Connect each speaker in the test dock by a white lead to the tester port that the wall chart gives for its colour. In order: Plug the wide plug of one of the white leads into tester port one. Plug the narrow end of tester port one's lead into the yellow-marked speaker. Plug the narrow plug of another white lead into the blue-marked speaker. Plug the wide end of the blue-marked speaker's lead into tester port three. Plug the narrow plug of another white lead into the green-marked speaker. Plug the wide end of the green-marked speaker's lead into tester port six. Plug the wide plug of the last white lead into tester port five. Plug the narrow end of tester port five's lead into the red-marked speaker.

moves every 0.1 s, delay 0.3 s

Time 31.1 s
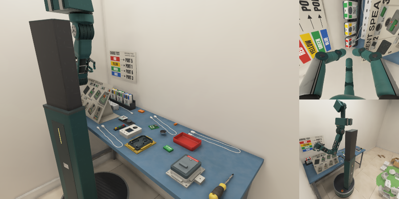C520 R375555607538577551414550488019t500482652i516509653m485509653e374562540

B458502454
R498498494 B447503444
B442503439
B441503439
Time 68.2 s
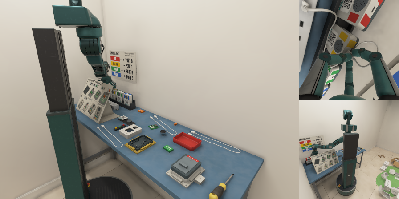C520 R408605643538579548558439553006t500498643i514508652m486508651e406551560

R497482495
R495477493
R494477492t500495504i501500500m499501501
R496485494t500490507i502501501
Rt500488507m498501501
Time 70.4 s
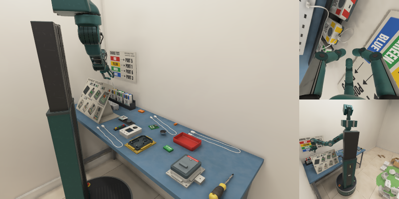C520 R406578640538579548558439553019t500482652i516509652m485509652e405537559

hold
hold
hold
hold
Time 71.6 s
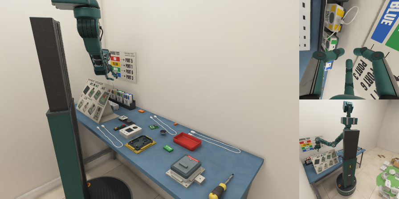C520 R418578626542578546571440536026t500478652i519511652m482511652e412546545

R546503462505519504500
R545502460505518504500
R543501459505518503500
R542502457504518503500
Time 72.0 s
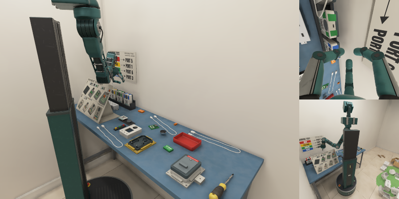C520 R438581610549577540582443509027t500478652i519511652m481511652e420557529

R539503457503516504500
R538505455501515504500
R537510455500515505500
R537515457499514506500
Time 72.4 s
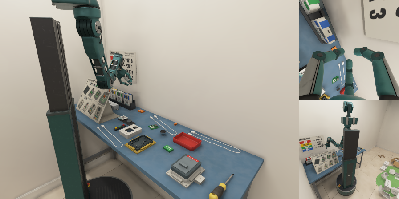C520 R457582592554578532584449482027t500478652i519511652m481511652e425562515

R536522461497512508500
R535530465495510510500
R534537470495509512500
R533542475495508514500
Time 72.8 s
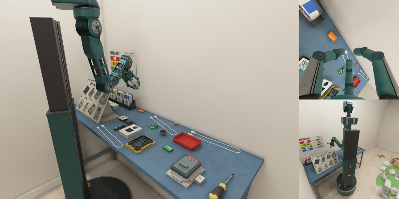C520 R473586572553582522582456464027t500478652i519511652m481511652e427565505

R531546478496506515500
R528548480496506517500
R524547481497506518500
R520544482498505517500
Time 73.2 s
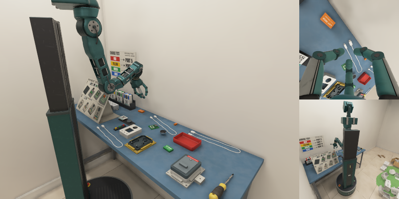C520 R487602559539591509584468455027t500478652i519511652m481511652e433564503

R513538483499505516500
R507529486500505514500
R503517491500503508500
hold
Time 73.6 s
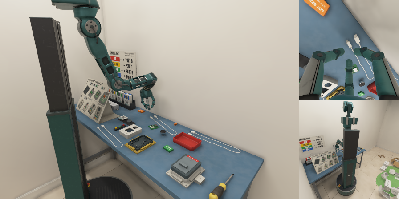C520 R497622550515599503585488449027t500478652i519511652m481511652e446560506

hold
hold
hold
hold
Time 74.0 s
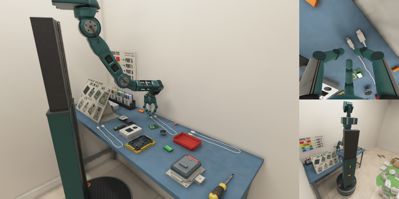C520 R499631546502600503584500446027t500478652i519511652m481511652e455556507

R502510507500499500500
R502519512500498500500
R502518510500498500500
R501512504
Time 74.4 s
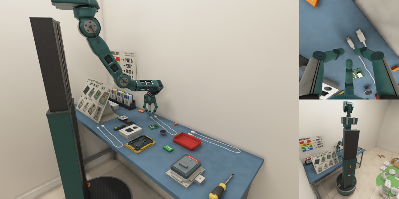C520 R498630546502600503584499446027t500478652i519511652m481511652e454556507

R500508501
R499506499t500503500i498499500m502499500
R500503500t500504499i496498499m504498499
R500502499500499500500t500514494i483490491m517490491
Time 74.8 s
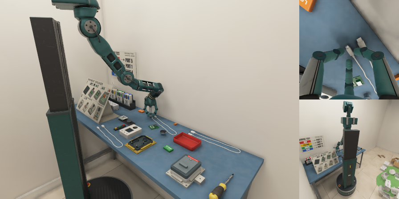C520 R499637550502600502585499448027t500478652i519511652m481511652e459553511

R497501495499494501500t500501500i499500500m501500500
R493501491498488501500t500503499i496498498m504498498
R490502488498486502500t500498501i500500501m499501501
R490502488498487502500t500496501i503502502m496502502
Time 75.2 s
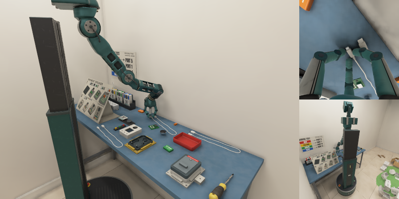C520 R499639550502600503585499448015t500484651i514508650m487508650e460552512

R493502492498492501500t500493502i507504503m493504503
R496501496i507504503m493504502
R498500498i507504503
R499498499
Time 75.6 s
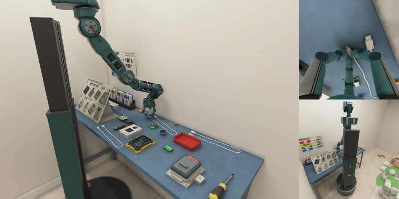C520 R496639546501600501593500464012t500485651i512507650m488507650e460552511

R499495499500500501500i505503502
R499491499i501500500
R499489499i499499499
R500489500
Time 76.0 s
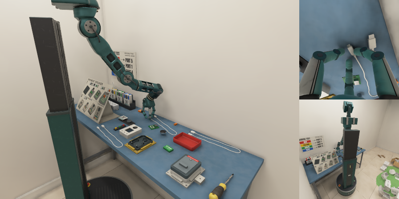C520 R496638545501600500594499466027t500479652i520511653m481511652e459553511

R500493500i498499500
hold
hold
hold
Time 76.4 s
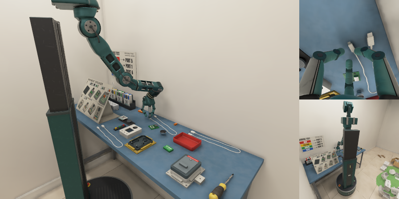C520 R495634545500600501594500466028t500478652i520512652m481511652e457554510

hold
R500498500500510500500t500502500i497498500m502499500
R500497500499521499500t500503499i496497498m503498499
R500496500499525499500t500513494i483490491m516491492
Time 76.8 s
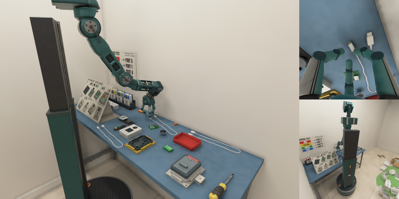C520 R495633545500600500594500466027t500478652i519511653m481511652e457555510

R500496500500525499500t500502500i499499500m502499500
R500497500500525499500t500507498i491495496m509495496
R499498500500523500500t500495503i507504504m494503504
R500498500500515500500
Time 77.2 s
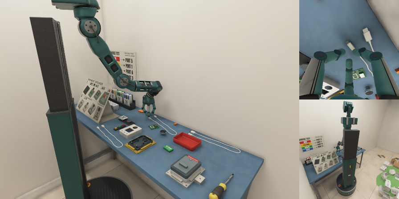C520 R495632545501600499584499445015t500483651i513507650m486508650e453557507

R500499500
hold
hold
R503510505
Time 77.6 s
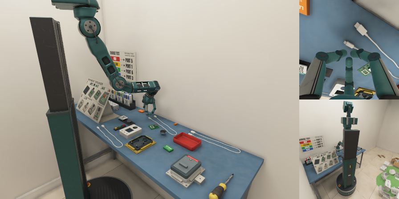C520 R495631545501600499562499422013t500484651i512507651m487507651e448560504

R506518510
R505516508
R502510503
R500507500
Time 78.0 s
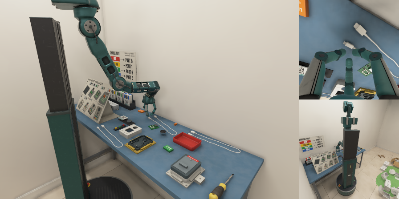C520 R496633546501600499562498422018t500482652i515509652m485509652e449560504

R500505500
R500504500
R500505499
Rt500500501
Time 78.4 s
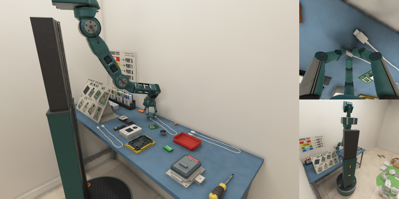C520 R497638548501600498562498422018t500482652i515509652m485509652e452558507

hold
Rt500501500i498499499m503498499
Rt500502499i497498498
Ri497498499
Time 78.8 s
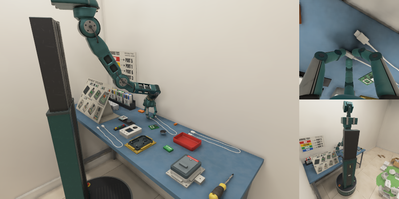C520 R497639548501600499562499422018t500482652i515509652m485509652e453557507

R500504499
Rt500501500m502499499
hold
hold
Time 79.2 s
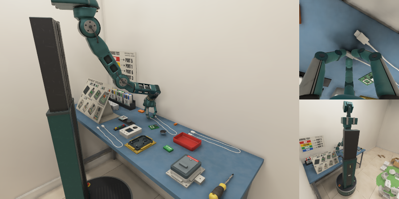C520 R497639548501600499562499422015t500483651i513508651m486508652e453557507

R501500498
R501497498
R500494499
R499491500i498499499m503498499
R499493500t500501500
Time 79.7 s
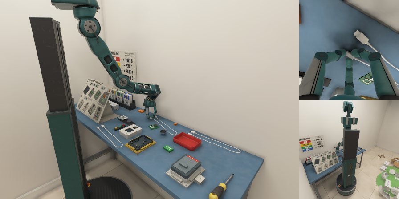C520 R497639548501600499562499422015t500483651i513508651m487508652e453557507

hold
hold
hold
hold
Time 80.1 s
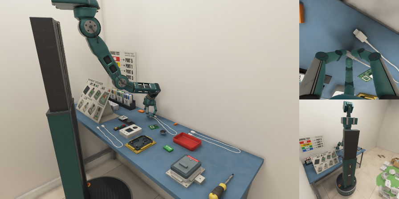C520 R497636548501600499562498422014t500484651i513508651m487507652e451558506

hold
R500503500
R500506500
R500507500
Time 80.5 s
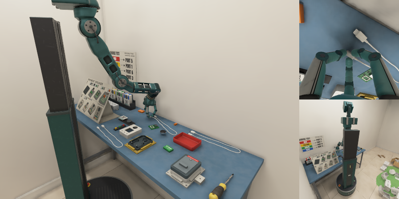C520 R497636548501600499562498422014t500484652i513508651m487507652e451558506

R501505500m502499499
R500503500t500499500i499500500m500500499
Rt500497500i503502500m497502500
Rt500495501i505503501m495503501
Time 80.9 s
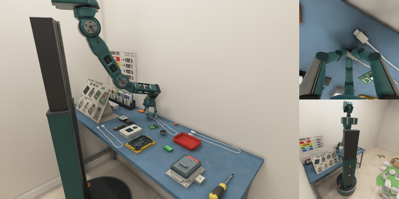C520 R497639548501600499562498422014t500484652i513508651m487507652e452558507

R500501500t500495501i505503501
hold
hold
R499496499
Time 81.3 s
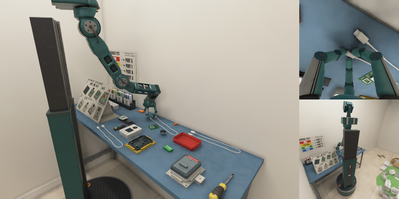C520 R497639548501600499562498422021t500481652i516509652m484509652e452557507

R498492497t500503500i498499500m502499500
R498491496t500503499i497498499m503498499
R498491497t500503499i496497498m505497498
R498491497t500501500i499500500m501499500
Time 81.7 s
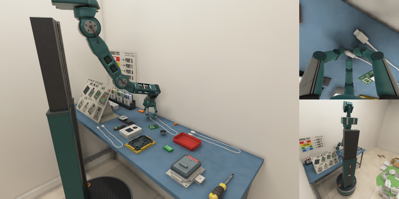C520 R497638547501600499562498422025t500479652i518511652m482510652e452558507

R498491497t500502499i497498499m503498499
R498491497t500500501i501500501m499501501
R498492497t500501499i498499499m502499499
R499495498t500500501i501501501m498501501
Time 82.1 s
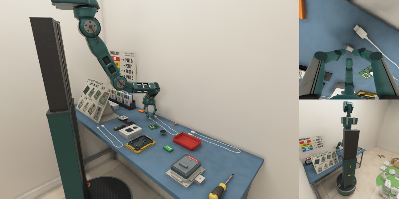C520 R496634546501600499562498422018t500482652i515509651m485508652e449559505

hold
hold
hold
hold
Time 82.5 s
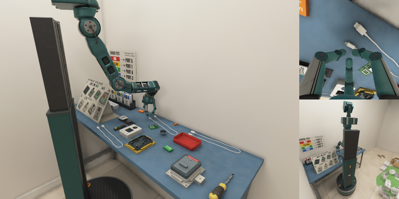C520 R495631545501600499562498422017t500483652i515509652m486508652e447560504

hold
R505509504500501500500
R509518507
R507517505
R503511502
R500506500
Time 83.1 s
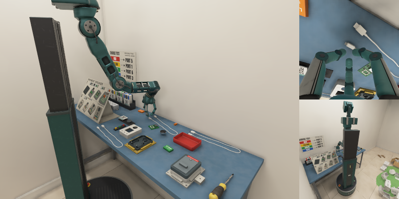C520 R496633545501600499562498421019t500483652i515509652m484509652e449559504

R499505500
R499505499
R500506499t500499500
hold
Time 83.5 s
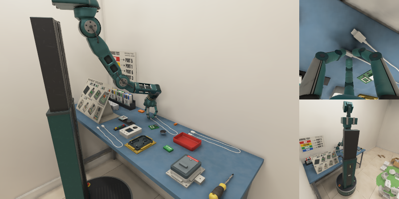C520 R498638547501600499561498421019t500483652i515509652m484509652e453557506

hold
Rt500499501
R500504498
Rt500501500i497498499m503498499
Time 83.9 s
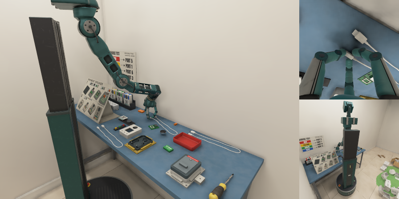C520 R498639547501600499561499421019t500483652i515509652m484509652e453557507

Ri496498498m504497498
R500503498
Rt500501500
hold
R500500498m502499499
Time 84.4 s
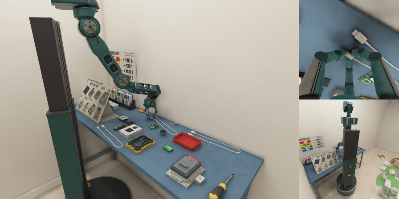C520 R498639547501600499561499421016t500483651i513508651m486508652e453557507

R500497498
R500494499
R500491500m503498499
R500493500t500501500
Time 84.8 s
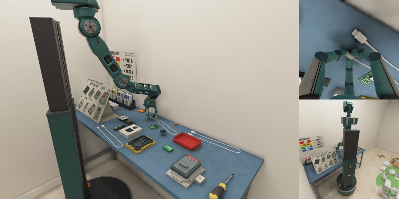C520 R498639547501600499561499421015t500483651i513507651m486508652e453557507

hold
hold
hold
hold
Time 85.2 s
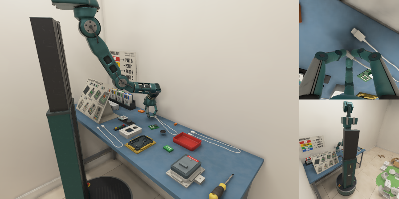C520 R498636547501600499561498421014t500484651i513507651m487508652e452558506

hold
R500500501
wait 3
R499486498503503499500
R498471496507505498500
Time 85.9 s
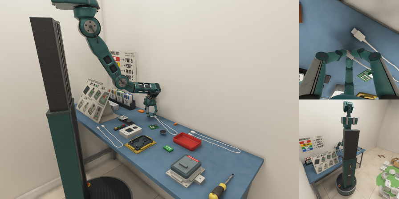C520 R498636547501600499561498421014t500484651i513507651m487508652e452558506

R496459494511507497500
R495452495513508498500
R497448497514508499500
R500446501515506500500
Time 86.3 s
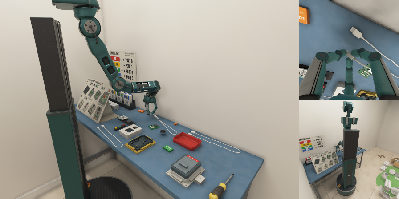C520 R498628546503600505558503418014t500484651i513507651m487508652e448560503

R503446503515505500500
R504446504514503500500
R505445504513502501500
R507444504512501501500
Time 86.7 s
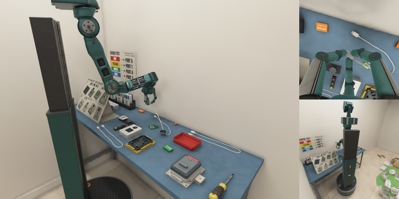C520 R497605546507596526549520415014t500484651i513507651m487508652e440564497

R507444504511500500500
R507445504511498500500
R506445502510497500500
R504445501509497499500
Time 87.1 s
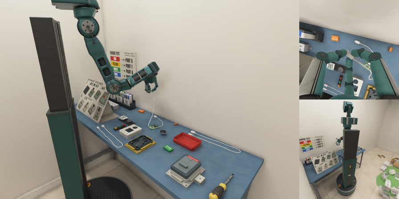C520 R499582548507590543547535419014t500484651i513507651m487508652e443563495

R502444499509497498500
R500444498508495498500
R499445498506494499500
R498445498506494499500
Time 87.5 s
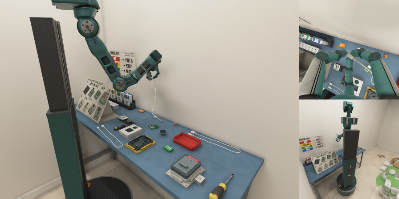C520 R501557550507583556550546426014t500484651i513507651m487508652e453559496

R498445498505494499500
R499444498504493500500
R501445500504492502500
R504445502503491504500
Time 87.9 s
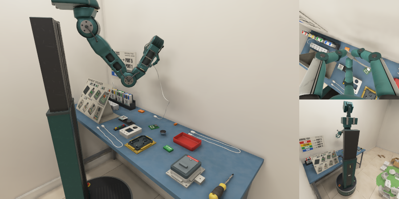C520 R500534549504577564557551435014t500484651i513507651m487508652e466551496

R508446504503491506500
R510446505503493507500
R507445503502496505500
R502445500502498503500
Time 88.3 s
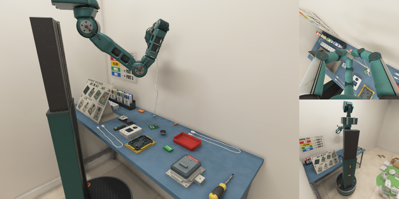C520 R501510549493574567562556445014t500484651i513507651m487508652e482537497

R500450496503499502500
R500457494504499502500
R500468493505498502500
R500479493505498503500
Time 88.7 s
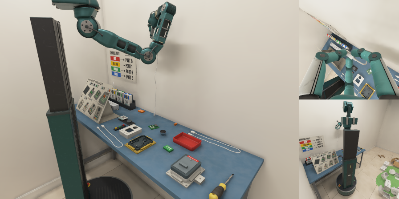C520 R503486550484571569561562451014t500484651i513507651m487508652e494518498

R501489493505498504500
R501496493505498504500
R501499493505496503500
R500499492505495503500
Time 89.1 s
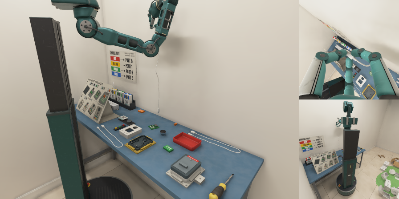C520 R503474547479565573560567456014t500484651i513507651m487508652e499508496

R500499492505493504500
R500499492505492504500
R500499492505491504500
R500501492505491504500
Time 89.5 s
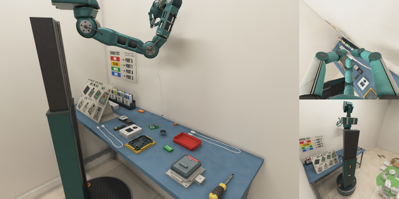C520 R503473544471559576558573465014t500484651i513507651m487508652e498510493

R500512492504492504500
R500525493503493503500
R501538495502495502500
R499548499501497501500
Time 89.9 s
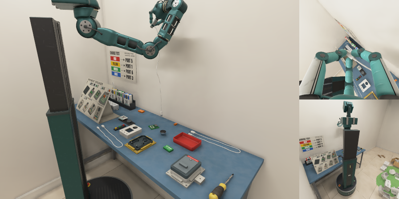C520 R503473540458551575558579479014t500484651i513507651m487508652e498510492

R491548509500499498500
R483543520499500495500
R477540527498501494500
R475542529497501495500
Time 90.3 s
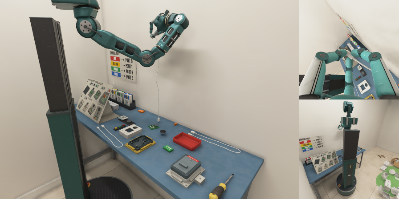C520 R502490539452547574556581485014t500484651i513507651m487508652e493521492

R475543530497500496500
R476544530497499497500
R477545529496499497500
R477546529496499497500
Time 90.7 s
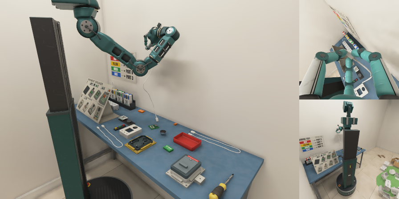C520 R493508550457553573562576482014t500484651i513507651m487508652e483536497

R476547529496500498500
R476546529495499498500
R476546529495499497500
R476546528495499496500
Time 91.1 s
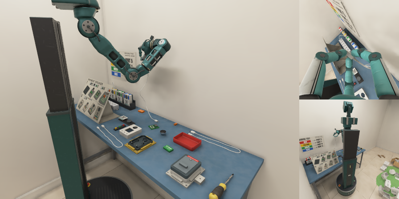C520 R483528563458559570566572479014t500484651i513507651m487508652e471547504

R476546528495498495500
R477544529495497493500
R477543530495496490500
R477541529495495487500
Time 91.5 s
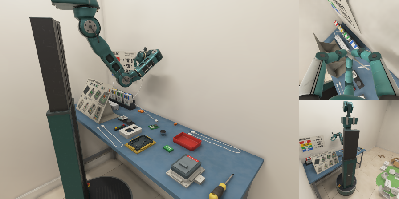C520 R472548575460565564569567475014t500484651i513507651m487508652e457555508

R478535527496493483500
R479530526496492479500
R482525522496491476500
R485521519497490474500
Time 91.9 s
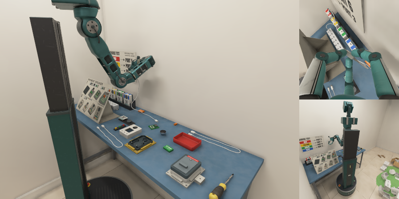C520 R462567587467576556581553475014t500484651i513507651m487508652e449558512

R487518516498489474500
R489516513499489474500
R491514510499488474500
R491513508498487474500
